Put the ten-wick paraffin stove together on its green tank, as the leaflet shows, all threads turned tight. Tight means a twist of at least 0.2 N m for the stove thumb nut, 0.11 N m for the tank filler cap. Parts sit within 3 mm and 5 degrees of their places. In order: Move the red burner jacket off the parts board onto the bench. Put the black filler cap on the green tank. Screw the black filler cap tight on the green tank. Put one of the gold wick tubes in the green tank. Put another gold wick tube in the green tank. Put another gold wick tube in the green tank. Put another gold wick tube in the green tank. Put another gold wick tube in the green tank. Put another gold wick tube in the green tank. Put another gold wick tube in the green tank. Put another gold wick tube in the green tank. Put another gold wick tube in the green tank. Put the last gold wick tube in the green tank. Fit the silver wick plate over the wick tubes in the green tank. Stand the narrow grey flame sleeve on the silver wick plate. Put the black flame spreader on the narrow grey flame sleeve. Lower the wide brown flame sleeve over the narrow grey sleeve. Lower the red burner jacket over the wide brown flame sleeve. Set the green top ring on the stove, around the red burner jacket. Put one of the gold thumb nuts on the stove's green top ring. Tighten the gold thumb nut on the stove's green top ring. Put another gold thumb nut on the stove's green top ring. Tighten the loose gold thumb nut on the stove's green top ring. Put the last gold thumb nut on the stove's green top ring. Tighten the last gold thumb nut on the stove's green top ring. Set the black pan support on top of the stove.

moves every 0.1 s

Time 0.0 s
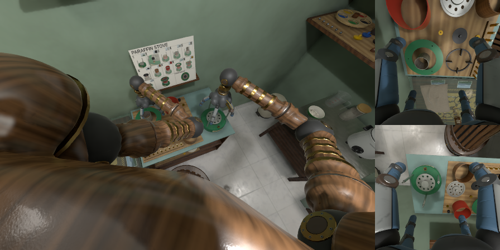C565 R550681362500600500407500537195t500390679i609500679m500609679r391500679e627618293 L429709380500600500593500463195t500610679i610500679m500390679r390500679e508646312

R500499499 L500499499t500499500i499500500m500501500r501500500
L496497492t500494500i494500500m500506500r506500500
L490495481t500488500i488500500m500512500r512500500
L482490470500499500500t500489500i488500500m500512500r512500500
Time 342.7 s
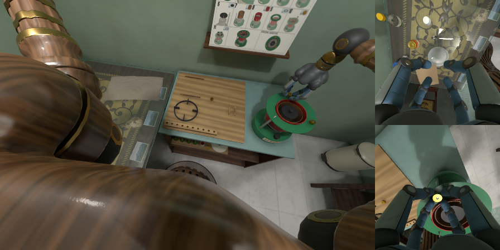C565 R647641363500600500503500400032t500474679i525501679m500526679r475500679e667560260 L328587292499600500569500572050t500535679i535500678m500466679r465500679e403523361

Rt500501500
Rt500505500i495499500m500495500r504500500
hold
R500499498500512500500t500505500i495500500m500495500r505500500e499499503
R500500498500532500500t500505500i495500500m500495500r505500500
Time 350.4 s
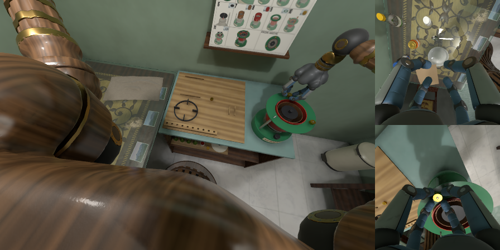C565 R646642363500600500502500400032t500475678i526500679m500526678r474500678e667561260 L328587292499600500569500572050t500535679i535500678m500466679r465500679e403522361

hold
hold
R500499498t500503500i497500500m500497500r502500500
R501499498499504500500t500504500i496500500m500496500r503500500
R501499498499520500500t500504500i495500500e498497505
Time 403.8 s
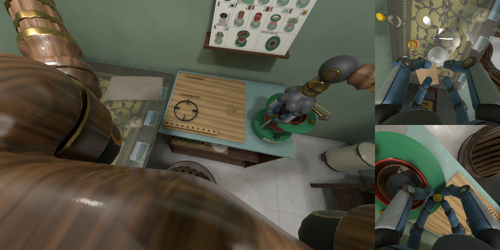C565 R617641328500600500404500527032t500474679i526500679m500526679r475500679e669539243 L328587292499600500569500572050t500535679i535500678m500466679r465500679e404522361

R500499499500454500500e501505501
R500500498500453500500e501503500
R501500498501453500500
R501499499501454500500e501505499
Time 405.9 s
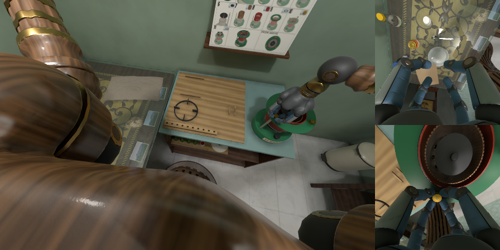C565 R617641328500600500484500401023t500477679i521500679m501520680r478501680e670544242 L328587292499600500569500572050t500535679i535500678m500466679r465500679e404522361

R501500499500547500500i495500500m500499499e499497503
R500500499501547500500t500505498i495500498m499493497r507499497
R500499500501546500500t500514492i483500489m499480488r521499489
R500500500500546500500t500522487i471500480m499467479r533499480e499499504
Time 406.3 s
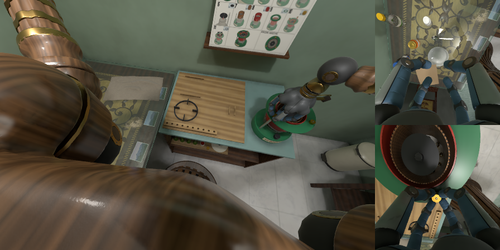C565 R617642328500600500429500430020t500479678i518500678m502518679r478502679e670543242 L328587292499600500569500572050t500535679i535500678m500466679r465500679e404522362

R501499500500547500500t500524485i467500476m498463474r537498475
R501499500500547500500t500523486i469500477e499494502
R502499500500547500500m496465475
R502498500500547499500i469500478m495465475r535495476
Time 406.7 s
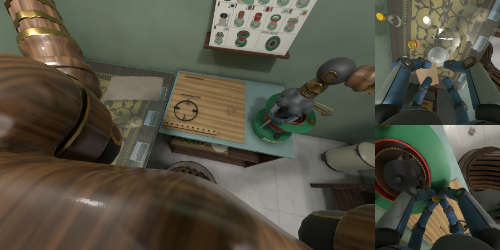C565 R617642328500600500400500503017t500480678i517500677m504517679r480504678e670541243 L328587292499600500569500572050t500535679i535500678m500466679r465500679e404522362

R502498500500547499500e499496503
R503499499500547500500
R503499499500547500500e499495501
R503498499500547500500
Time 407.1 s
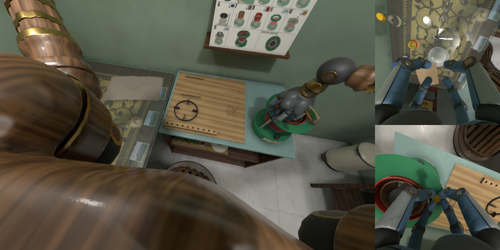C565 R616642328500600500427500568017t500480678i517500677m503517679r480503678e670540243 L328587292499600500569500572050t500535679i535500678m500466679r465500679e404522361

R503499498500547500500e498495503
R503499498500547500500i469501478m494465475r535494476
R503499498500547500500e498495503
R503499497499547500500
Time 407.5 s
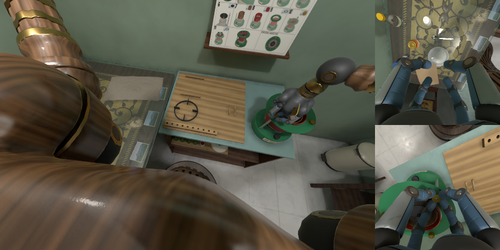C565 R616642328500600500481500598017t500480678i517501677m503517679r480503678e669538244 L328587292499600500569500572050t500535679i535500678m500466679r465500679e404522361

R503499497499547500500
R503499497500547500500e498495502
R503499496500547500500m493465474r536493475
R502499496500547500500e498494502
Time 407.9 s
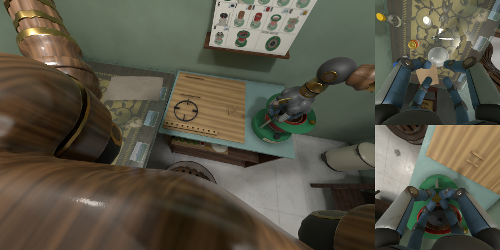C565 R617642328500600500558500581017t500480678i517501677m503517679r480503678e669536244 L328587292499600500569500572050t500535679i535500678m500466679r465500679e404522361

R502499496499547500500e498494503
R502499495499547500500e498496503
R501499495500547500500e498496502
R501499495500547500500t501523486i470500479e498494501
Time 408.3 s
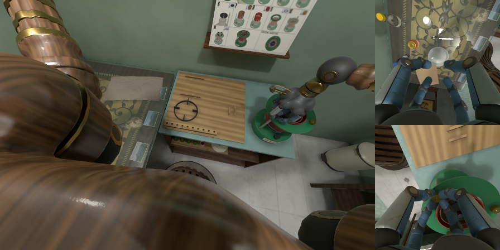C565 R617642328500600500597500523017t500480678i517501677m503517679r480502678e668534244 L328587292499600500569500572050t500535679i535500678m500466679r465500679e403522361

R500499495500546500500e498495502
R500499496500546500500e498495503
R500499496500547500500e498495503
R499499496500546500500e498495503
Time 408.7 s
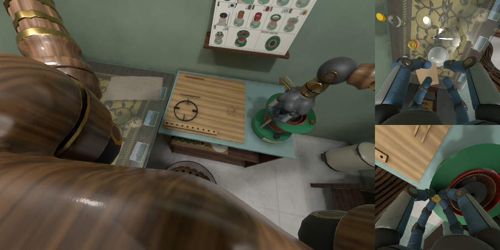C565 R617642328500600500588500453017t500479678i517500677m502516678r480502678e667531245 L327587292499600500569500572050t500535679i535500678m500466679r465500679e403522361

R499499496500531501500e498496502
Re499499502
R499499497500502500500
hold
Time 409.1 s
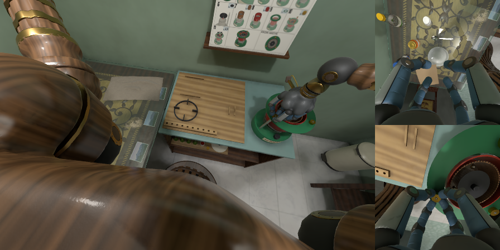C565 R617642328500600500578500437017t500479678i517500677m502516678r480502678e666530245 L327587292499600500569500572050t500535679i535500678m500466679r465500679e403522361

Rt501523486i471500480m493466476
Rt501520488i475500483m496470480r532496479
R498497497t500509496i489500494m497487493r514497493
R498495497500498500500t500499500i501500500m500501500r500500501
R499495498500483500500t500499500r499500500
R499496498500464500500t500499499i501500499m500501499r498500499
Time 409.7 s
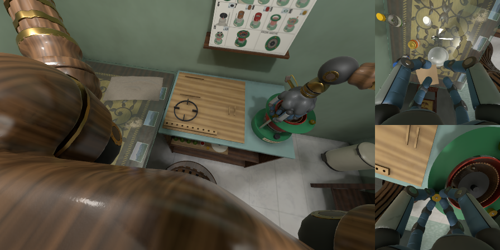C565 R617642328500600500580500440021t500477679i519501679m503518679r478502680e666530245 L327587292499600500569500572050t500535679i535500678m500466679r465500679e403522361

R499498498500454500500t500499499i501500499m500501499r498500499e502507500
R499500498500452500500t500497500i502499499m500503500r497500500
R500500499500453500500t500498500m500502499r497500500e501506502
R500500499499454500500t500499500m500502499
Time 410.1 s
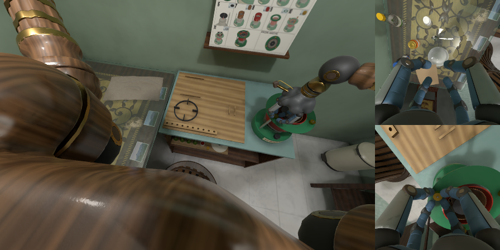C565 R617641328500600501600500504026t500475678i522501678m502521679r476502679e668533244 L328587292499600500569500572050t500535679i535500678m500466679r465500679e404522362

R500500499499453500500t500501500m500501500e501506503
R500500499500453500500m500500501
R501499499500453500500i499500500e502507500
R501499498500453500500i501500500m499502500
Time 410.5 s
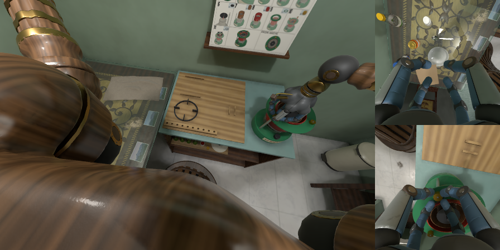C565 R617641328500600500566500575027t500476678i522500678m502522679r475502678e668535244 L328587292499600500569500572050t500535679i535500678m500466679r465500679e404522361

R501499499500454500500e501505501
R500500499500454500500
R500500499500453500500i501500500m500502500r500499500e501505501
R500500499500453500500t500499500i502500501m499502500
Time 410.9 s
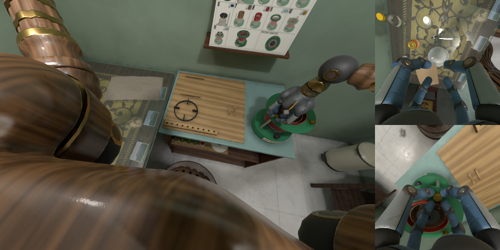C565 R617641328500600500509500600028t500476678i523500678m501524679r475502678e669538243 L328587292499600500569500572050t500535679i535500678m500466679r465500679e404522361

R501499499500453500500e501504501
R501499498500454500500i502500501r500499500
R500500498500454500500e500503502
R500500499500453500500
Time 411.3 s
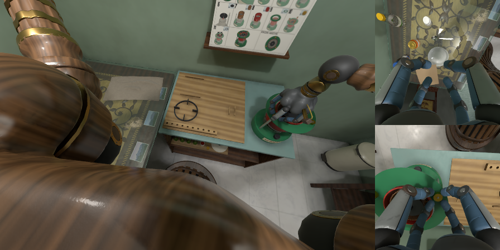C565 R617641328500600500435500576031t500475678i525500679m501525679r475500678e669540243 L328587292499600500569500572050t500535679i535500678m500466679r465500679e404522362

R500499499500453500500e501505501
R500500499500454500500
R501500499500453500500e500502502
R501499499500453500500
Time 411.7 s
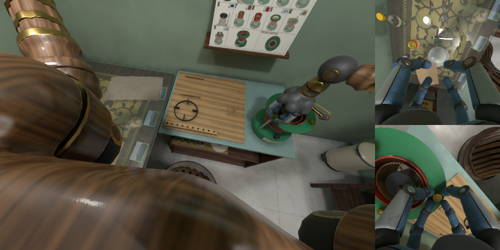C565 R617641328500600500403500523031t500475678i525500679m500525679r475500678e670542243 L328587292499600500569500572050t500535679i535500678m500466679r465500679e404523361

R500499499501454500500e500504501
R500500498501454500500
R500500498500453500500e500503502
R500500499500453500500
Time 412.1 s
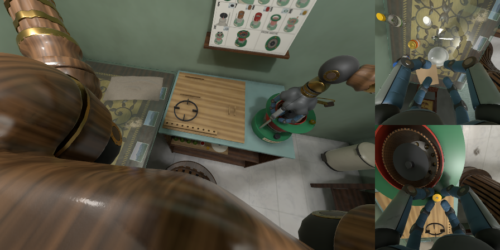C565 R617641328500600500417500445031t500475678i525500679m500525679r475500678e670543242 L328587292499600500569500572050t500535679i535500678m500466679r465500679e404522362

R500500499500453500500e500502502
R501500498500453500500
R501500499500453500500e501504500
R500501499501454500500
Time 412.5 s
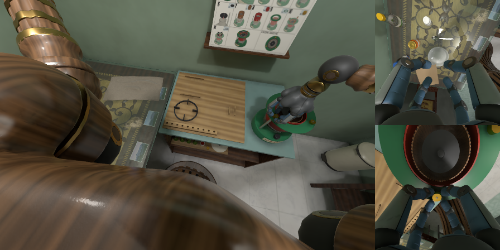C565 R617641328500600500474500403031t500475678i525500679m500525679r475500678e670544242 L328587292499600500569500572050t500535679i535500678m500466679r465500679e404522361

R500501499501454500500e500503501
R501501498500454500500
R500501498500466500500
R500500499500485500500
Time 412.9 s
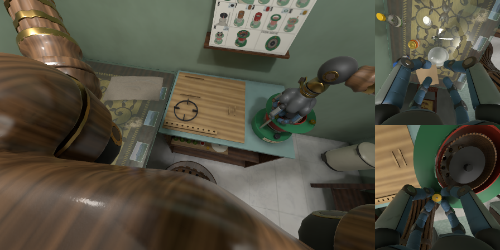C565 R617641328500600500536500407031t500475678i525500679m500525679r475500678e671546242 L328586292499600500569500572050t500535679i535500678m500466679r465500679e404522361

hold
R500500499500500500500
hold
Rt500504500i496500500m500496500r504500500
hold
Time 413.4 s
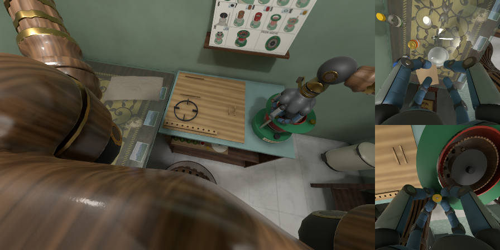C565 R617642328500600500539500408030t500476678i525500679m500525679r475500679e671546242 L328587292499600500569500572050t500535679i535500678m500466679r465500679e404522361

R501500499500513500500t500504500i495500500m500495500r504500500e500497501
R501500499500532500500t500499500i495500500m500495500r505500500
R500499498500543500500i495500500m500495500r500499500e500498501
R500499498501547500500i498500500m499495500
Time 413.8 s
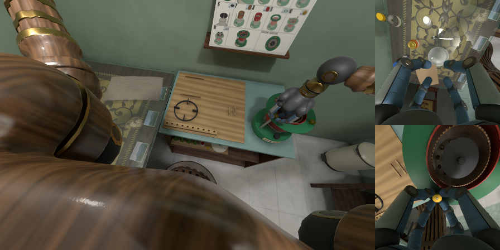C565 R617642328500600500500500400024t500477679i520500680m501520679r478501679e671545242 L328587292499600500569500572050t500535679i535500678m500466679r465500679e404522361

R500500499501547500500t500508497i489500494m499490494r511499494e499498502
R500500499500547500500t500518491i476500485m499477485r525500486
R500499500500547500500t500525485i466500475m499467475r536500476e499498504
R501499500500547500500
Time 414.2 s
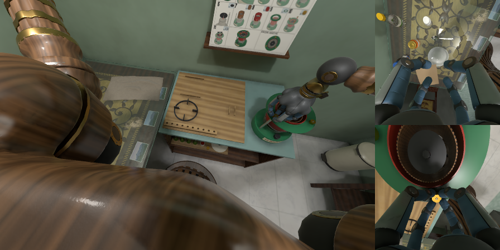C565 R617642328500600500441500420019t500479678i518500678m502518678r479502678e670544243 L328587292499600500569500572050t500535679i535500678m500466679r465500679e404522362

R501499499500547500500i468500477m497468477r534497477e499498503
R501498499500547500500m495468478r534495477
R501498499500546500500i468501478e499497502
R502498499500546500500
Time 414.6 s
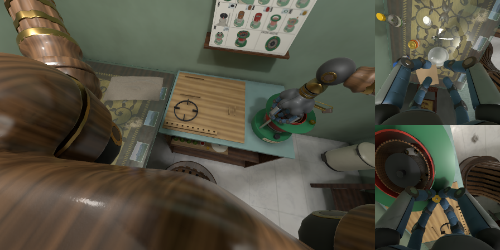C565 R617642328500600500401500487017t500480677i517500678m503517678r480503678e670544243 L328587292499600500569500572050t500535679i535500678m500466679r465500679e404522361

R502498499500547500500e499497502
R502498499500547500500
R502499499500547500500i468502477m494468477r534494476e498495504
R502499499500547500500
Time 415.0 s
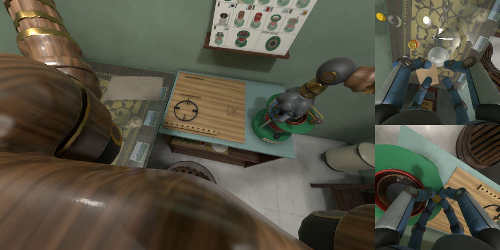C565 R616642328500600500412500548018t500480677i517500678m503517678r480503678e670542243 L328587292499600500569500572050t500535679i535500678m500466679r465500679e404522361

R503498499500547500500e498495503
R503498498500547500500
R503499498500547500500
R503499498500547500500i469501478m494468477r535493476e499498502
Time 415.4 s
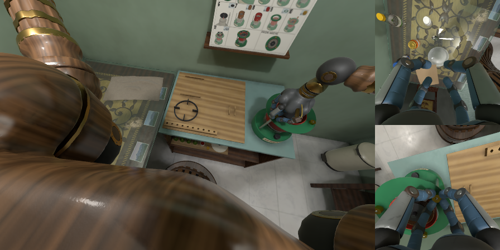C565 R616642328500600500474500597018t500480677i517501678m503517678r480503678e670541243 L328587292499600500569500572050t500535679i535500678m500466679r465500679e404522361

R503498497500547500500
R503499497500547500500e498494502
R502499497499547500500
R502498497499547500500
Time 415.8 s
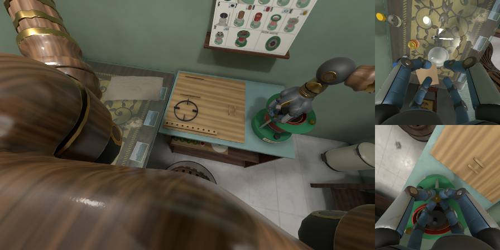C565 R617642328500600500544500590018t500480678i517501678m502517678r480502678e669539244 L328587292499600500569500572050t500535679i535500678m500466679r465500679e404522361

R502499496500547500500m493468477e499497501
R502499496500547500500e499494500
R501499496500547500500e499495501
R501499496500547500500e499496501
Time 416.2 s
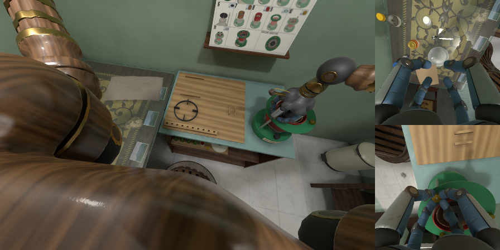C565 R617642328500600500592500538018t500480678i517501678m502517678r480502678e669538244 L328587292499600500569500572050t500535679i535500678m500466679r465500679e404522361

R501499496500547500500e499496501
R500499496500547500500e499496501
R500499496500547500500i469500479m493469478e498497503
R500499496500546500500e498495502
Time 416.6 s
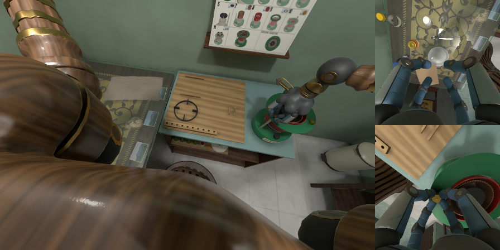C565 R617642328500600500594500467018t500480678i517502678m502517678r480502678e668536244 L328587292499600500569500572050t500535679i535500678m500466679r465500679e403522361

R500499497500537500500e499497502
R499499497500519500500
hold
hold
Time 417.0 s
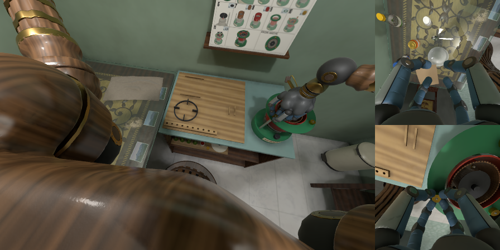C565 R617642328500600500578500437018t500480678i517501678m502517678r480501678e668535244 L328587292499600500569500572050t500535679i535500678m500466679r465500679e403522361

R499497497t500519489i475499485m496475484r529496482
R499495497500496500500t500507496i490500495m497490495r512498494
R499495497500480500500t500499500i500500499m500501500r499500500e500500500
R499495497500462500500i501500500e500502501
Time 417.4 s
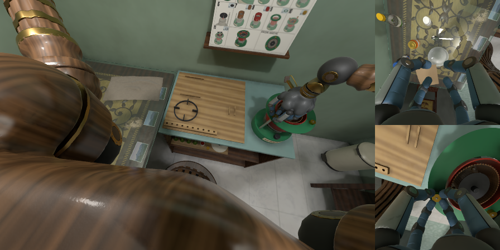C565 R617642328500600500585500447021t500478678i519502679m502518678r479501679e668535244 L327587292499600500569501572050t500535679i535500678m500466679r465500679e403522361

R499496498500453500500t500499499i501500499m500501499r499501499e501504501
R500498498500451500500t500498499i500499498m500502499r498500499e501506501
R500500499500452500500i500499499r497500500
R500500499500453500500t500499500i500499499m500502500e501508502
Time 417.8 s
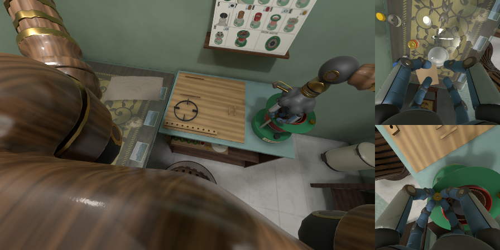C565 R617641328500600500599500516025t500476677i522502678m501521678r477501678e669537243 L328587292499600500569500572050t500535679i535500678m500466679r465500679e404522362

R501500499499454500500t500501500m500501500
R501500499500454500500e501505501
R500500499500453500500i499499499
R500499498500453500500e500504502
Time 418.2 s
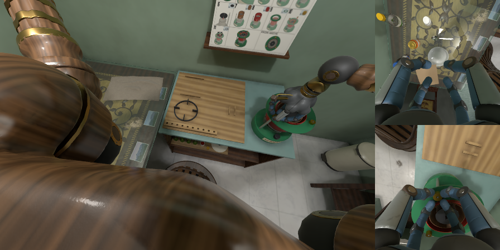C565 R617641328500600500570500571025t500477677i522502678m501521678r476501678e669539243 L328587292499600500569500572050t500535679i535500678m500466679r465500679e404522361

R500500498500453500500
R501500499500453500500e500503502
R501500499500453500500i500499500
R500499499500453500500
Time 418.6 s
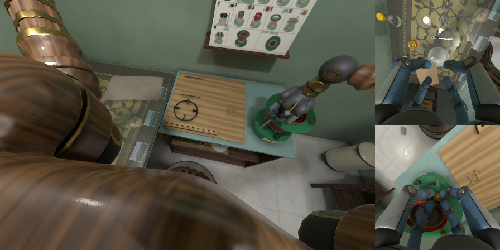C565 R617641328500600500496500600025t500477677i521501677m501522678r476501678e670540243 L328587292499600500569500572050t500535679i535500678m500466679r465500679e404522361

R500500498500454500500e500503502
R501500498500454500500
R500499499500453500500i500501500e500503503
R500499499500453499500i500501501
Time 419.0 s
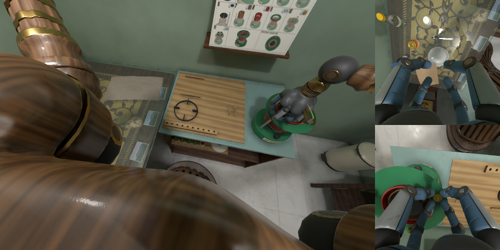C565 R617641328500600500432500573026t500477677i521501677m501522678r476501678e670542243 L328587292499600500569500572050t500535679i535500678m500466679r465500679e404522361

R500500499500453499500e500502503
R500500499500453500500
R501499499500453500500e501505500
R501499498500454500500i502500500m500501500r499500500e500502501
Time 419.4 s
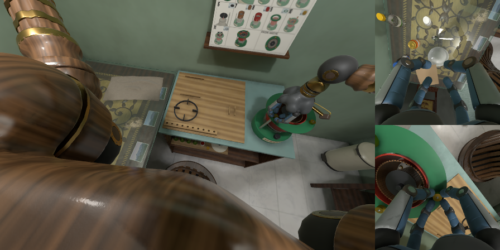C565 R617641328500600500400500509026t500477677i522501678m501522678r476501678e670544243 L328587292499600500569500572050t500535679i535500678m500466679r465500679e404522361

R500500498500454500500t500499500m500502500
R500500499500453500500t500499500i503499500e500503502
R501500499500453500500t500498501m499502501r499499501
R501500498500453500500i502499501m499502501e500502501
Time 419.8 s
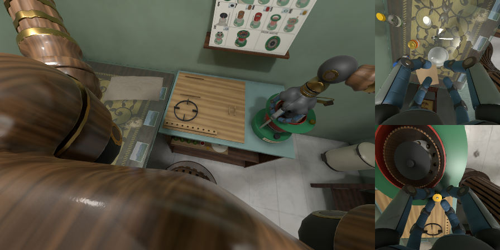C565 R617641328500600500414500449028t500476677i524501678m501524678r475501678e670545243 L328587292499600500569500572050t500535679i535500678m500466679r465500679e404522361

R500500498500453500500
R500500499501453500500e500503501
R500501499501454500500
R500501499500454500500e500503502
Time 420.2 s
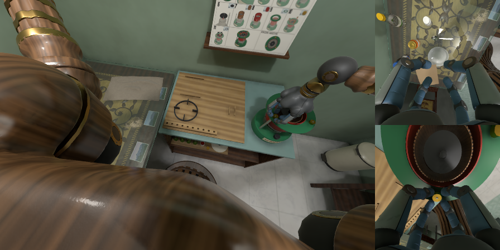C565 R617642328500600500477500403031t500475678i525500679m500525679r474500679e671546242 L328587292499600500569500572050t500535679i535500678m500466679r465500679e404522361

R500501499500453500500
R500501499500454500500e500503502
R501500498500469500500
hold
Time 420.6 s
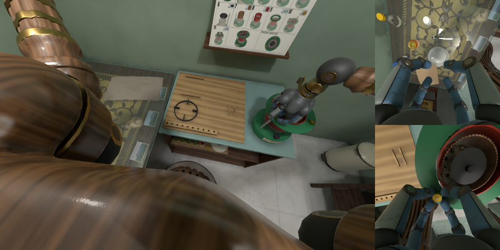C565 R617642328500600500536500407031t500475678i525500679m500525679r474500679e671547242 L328587292499600500569500572050t500535679i535500678m500466679r465500679e404522361

R500500499
R500500499
Rt500501500i499500500m500499500r502500500
R501500499500500501500t500504500i495500500m500496500r505500500
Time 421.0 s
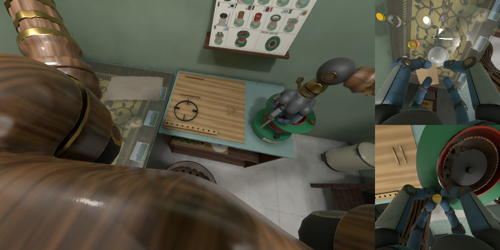C565 R617642328500600500539500408030t500475678i525500679m500525679r475500679e671547242 L328587292499600500569500572050t500535679i535500678m500466679r465500679e404523361

R500500499500501501500
R500500499500516500500t500504500i495500500m500495500r506500499
R500499499500534500500t500499500i495500500m500495500r506500499e499498503
R501499499500544500500i500500499m500495500r501499500
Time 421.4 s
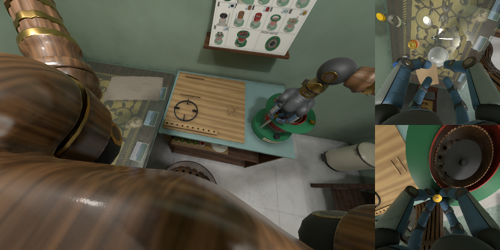C565 R617642328500600500515500401023t500478679i521500680m501521679r479501679e671547242 L328587292499600500569500572050t500535679i535500678m500466679r465500679e404522361

R501500499500546500500t500504498i493500496m499494497r507499496e499499503
R500500499500546500500t500515493i480500488m499481488r521499488
R500500499500546500500t500523487i468500479m499470478r533499478e499498503
R501499499500546500500t500524486i466500476m499467476r536499475
